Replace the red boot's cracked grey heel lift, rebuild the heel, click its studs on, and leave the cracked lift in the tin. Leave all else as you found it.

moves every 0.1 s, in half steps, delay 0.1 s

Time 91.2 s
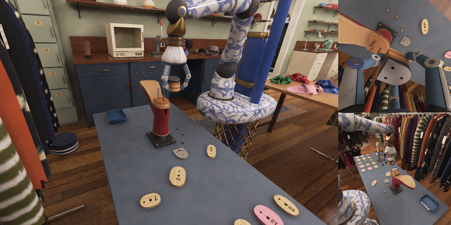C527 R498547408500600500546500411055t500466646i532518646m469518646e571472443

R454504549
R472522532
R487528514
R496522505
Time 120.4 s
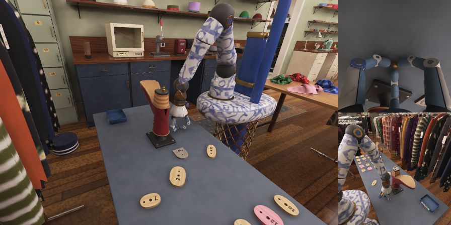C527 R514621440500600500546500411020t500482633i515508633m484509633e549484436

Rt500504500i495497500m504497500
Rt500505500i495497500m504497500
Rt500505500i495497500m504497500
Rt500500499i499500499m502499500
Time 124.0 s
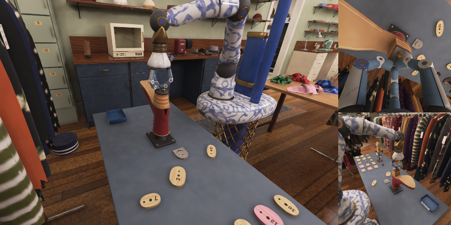C527 R487556416500600500546500411007t500487633i508505632m490506632e564476440

R499532498t500513491i484491486m516491487
R499530498t500514491i482490485m518490486
R499526498i481489485m518489486
R501514497
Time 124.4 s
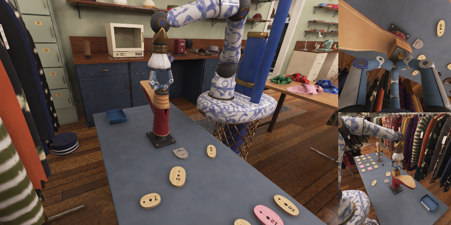C527 R487557417499600499546500411008t500487631i509505631m489506631e564476440

R501502497e503504494
R499496498t500514491
R500492500
R500492500
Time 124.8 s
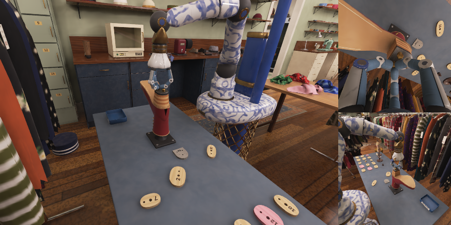C527 R487556416500600500546500411007t500487633i508505632m490506632e564476439

Rt500515489i481489482m519490483
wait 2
Rt500508494i490494491m510494492
R500496500t500499500i500499500m500499500
Ri501500500m499500500
R500498500t500498500i502501500m498501500
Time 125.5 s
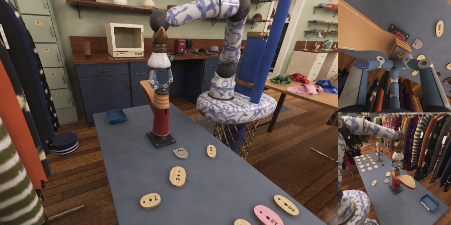C527 R487556416500600500546500411007t500487633i508504633m490505633e564476439

Rt500497500i502502500m497502500
Rt500496500i505503500m496503500
R500498500t500492500i509506500m493505500
R500494500t500493499i509506499m493505499
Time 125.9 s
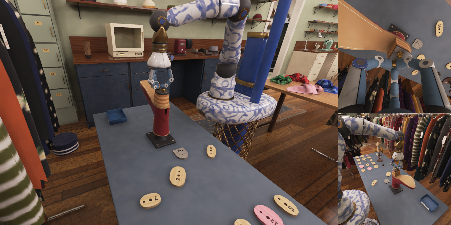C527 R487556416500600500546500411015t500483633i512506633m486508633e564476439

R500476500
R501460502
R501470502
hold
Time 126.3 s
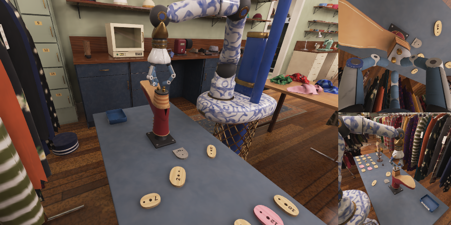C527 R487550416500600500546500411030t500477632i519512632m480512632e564475441

hold
hold
Rt500500501i501500501m500500501
Rt500493506i506503506m494503506
Rt500476514i522512515m478512515
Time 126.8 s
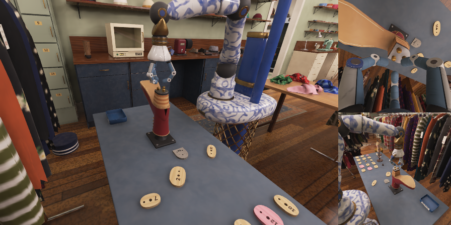C527 R487550416500600500546500411031t500477633i520512633m480512633e564475441

Rt500456515i536521515m464521515
Rt500453507i542524507m458524507
Rt500466500i532518500m469518500
Rt500483497m483510497
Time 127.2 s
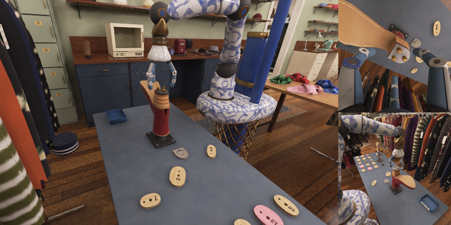C527 R487550416500600500546500411124t500429649i560535649m440535649e564475441

hold
hold
Rt500499500
R502496499t500505500i497499500m502499500
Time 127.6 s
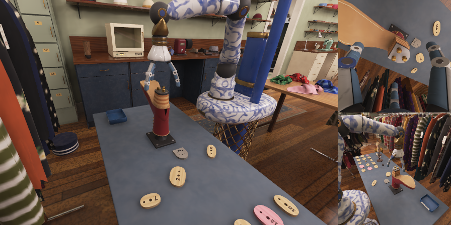C527 R487550416500600500546500411142t500418646i571541647m430541647e564475441

R506482494t500513500i492496500m507496500
R515470487i490494500m510494500
R533476470t500509500i491495500m510494500
R549490452t500506500i491495500m509494500e534498495
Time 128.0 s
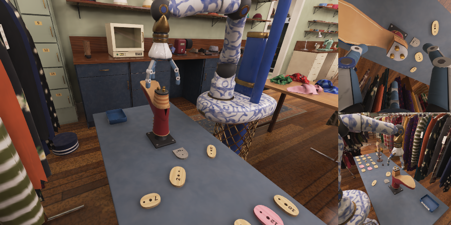C527 R490545414500600500546500411126t500431647i562536647m438536647e567473442

R557502443t500505500i491495500m510494500e535500489
R559510442t500505500i491495500m510495500e534502490
R556522445t500505500i491495500m510495500e531504490
R554532449t500507500i491495500m510494500e527506487
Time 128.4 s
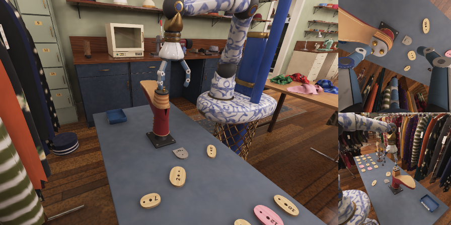C527 R502546402500600500546500411105t500437647i552530647m450529647e574474440

R548544455t500508500i491495500m509494500e522508483
R540556461t500508500i492495500m504497500e519512480
R531566469t500508500i496498500m504498500e514516476
R523574476t500508500i497498500e509520475
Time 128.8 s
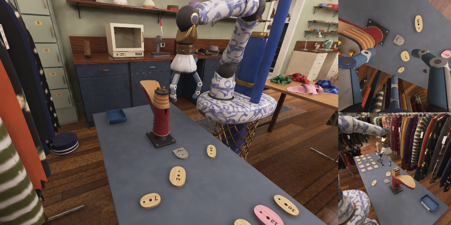C527 R511557393500600500546500411084t500447647i542524647m458524647e579476436

R515576482498498501500t500499500i496497499m505497499e504520475
R509578491t500508499i485491497m515492497e500522472
R505580497t500501500i499499500m501500500
R502582499t500503500i503502501m496502501
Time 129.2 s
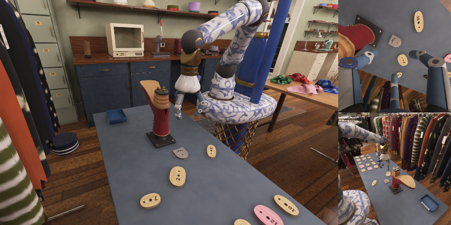C527 R515574389500600500547500412066t500453646i533519646m468519645e579481429

R499582498i507504501
R498580501m496502500e489532467
R500580500e489536467
R500580500e485536469
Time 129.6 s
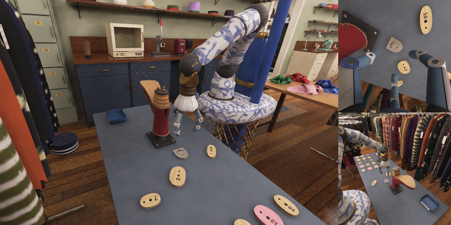C527 R515592389500600500547500411075t500454647i539522647m461522647e576488423

R500578500e484536472
R498572501
R500552500
R500528500
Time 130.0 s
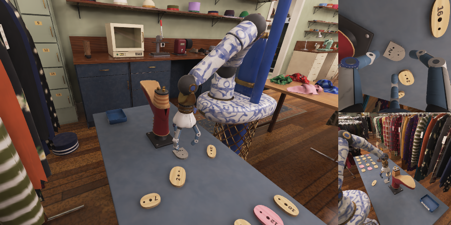C527 R515609389500600500546500411075t500454647i539522647m461523646e572495417

hold
hold
hold
hold
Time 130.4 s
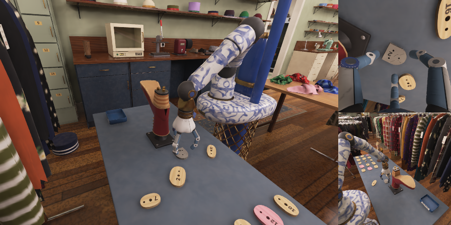C527 R515611389500600500547500411075t500454647i539522647m461523646e572496417

R500518500t500503500i497499500m502499500
R500536500i496498500m503498500
R500536500t500511498i486492497m513492497
R501528502t500503500i498499500m503498500
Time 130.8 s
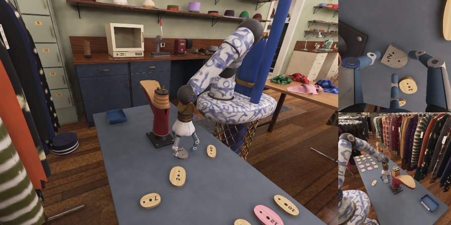C527 R515617389500600500546500411065t500458646i534520646m465520646e570499415

R500522500t500509499i490494498m510494498
R500518500t500497501i505503501m496503501
hold
R501510502i505504502m495504502
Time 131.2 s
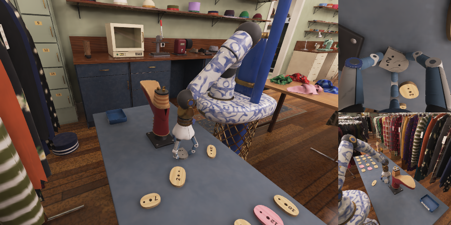C527 R515619389500600499546499411059t500463646i532518645m466519646e569500414

Rt500495501i505504502m497502501
Rt500494501i506504502
Rt500494501i507504502
Rt500500501i501501502m501499501
Rt500503501i498499502m503498501
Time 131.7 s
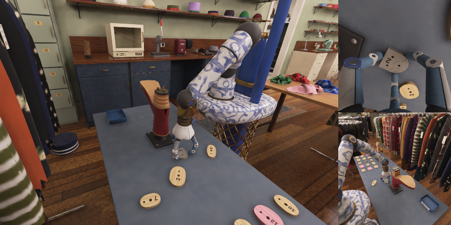C527 R515619389500600499546499411061t500461647i532518646m466520647e569500415

Rt500504500i497498501m504498500
Rt500505500i496498501m504497500
Rt500505500i500500501m501500500
Rt500501500m501500500
Rt500503499i496497499m505497499
Rt500504498i494496498m507495498
R500510500t500505499i494496499
hold
R500508500m506497499
R500506500
R500500500
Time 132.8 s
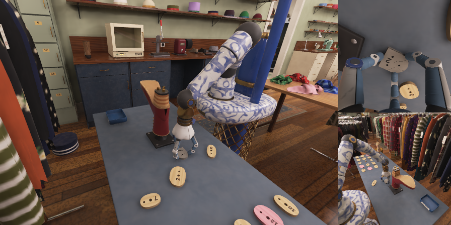C527 R515619389500600500546500411057t500464646i531518646m468519646e569500414

R500490500e511498499
R500474500e514490504
R501450502i494497499
R501428502500502500500
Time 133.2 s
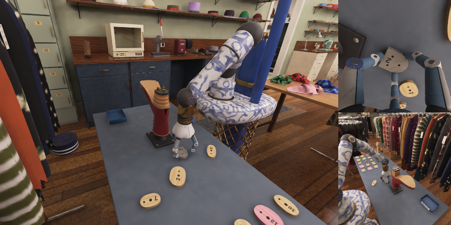C527 R515615389500600500546500411057t500464646i531517646m468519646e572497416

R501404502500508500500
R498386501500514500500e530452536
R494374506502520499500e529454539
R490370510502526499500e523456540
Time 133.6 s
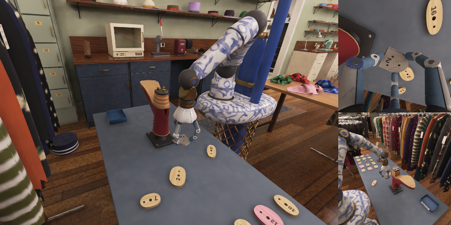C527 R515594390500600499540499408057t500464646i531517647m468519646e577487424

R481370515502530499500e513460539
R473374522500532500500e504468537
R466384529500532500500e494474531
R458394535502530499500e484482525
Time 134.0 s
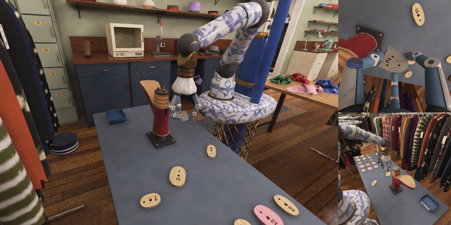C527 R510566393499600499519499402057t500464646i531517647m468519646e579479433

R447408541502530499500e475488516
R440424545502528499500e467494511
R433438552500526500500e457500506
R423454559500526500500e451506502
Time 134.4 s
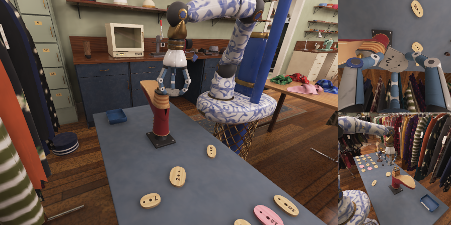C527 R498547402500600500497500400057t500464646i531517647m468519646e572477436

R417470565500528500500e442512498
R411484571500530500500e435518498
R402498575500532500500e423524497
R397510578501532502500e416530501
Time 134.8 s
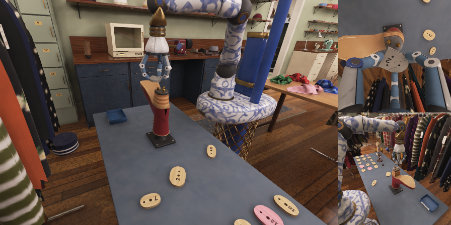C527 R480542417500600500476500403057t500464646i531517647m468519646e557481435

R397522578501532502500e412538506
R399530577501532502500e408544512
R401540576501532502500e407548518
R402548575499534503500e406554525
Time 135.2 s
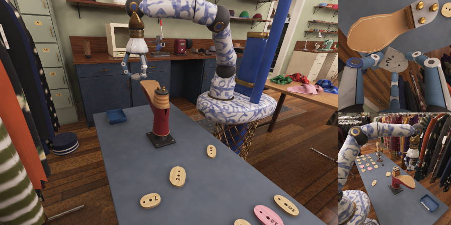C527 R458547434501600501453501412057t500464646i531517647m468519646e537490438

R406558573499534503500e410560532
R410568569499532503500i493498498m505496499e411564538
R416580563499532503500
R422588557499532503500
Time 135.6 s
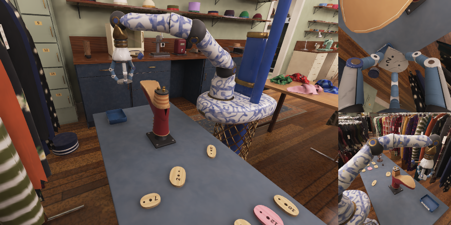C527 R438560450501600500432501426057t500464646i530518646m467519646e518505447

R432598547499532503500
R443610541501532502500
R455618530501526502500i495496499m507498499
R464620522499522503500
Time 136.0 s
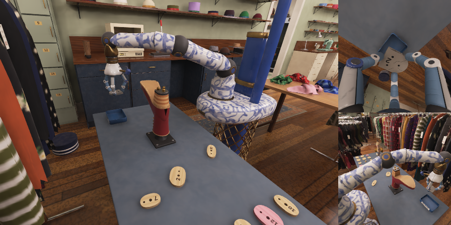C527 R425582461501600501417501445056t500464646i530518646m467518646e505521456

R477610513499516503500
R487592505499508503500e488552502
R496568500e494538494
R497544499e495524496
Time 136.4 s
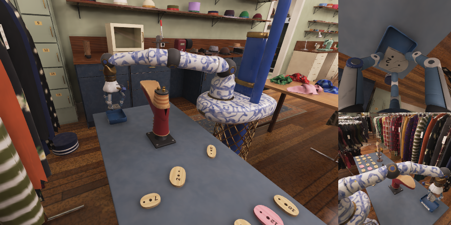C527 R421604465500600500412500453057t500464646i531517647m468519647e502533459

R499522498e498512497
R499506498
hold
hold
